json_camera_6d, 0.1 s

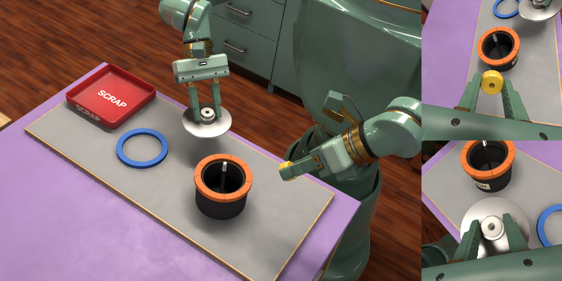R -7 -58 1065, 15 98 13, -95 18 -24, 35. L 145 52 877, -71 35 61, 57 -23 79, 32. Base. Camera 847, 6 -68 -73
{"right": {"position": [-0.007, -0.058, 1.065], "rotation": [0.262, 0.091, -0.961, -0.953, 0.180, -0.243], "gripper": 0.035}, "left": {"position": [0.145, 0.052, 0.877], "rotation": [-0.412, -0.910, 0.035, 0.568, -0.227, 0.791], "gripper": 0.032}, "base": [0.000, 0.000, 0.000]}

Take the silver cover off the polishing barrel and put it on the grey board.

{"right": {"position": [-0.009, -0.032, 1.092], "rotation": [0.261, 0.094, -0.961, -0.954, 0.178, -0.242], "gripper": 0.000}, "left": {"position": [0.145, 0.052, 0.876], "rotation": [-0.412, -0.910, 0.035, 0.568, -0.227, 0.791], "gripper": 0.022}, "base": [0.000, 0.000, 0.000]}
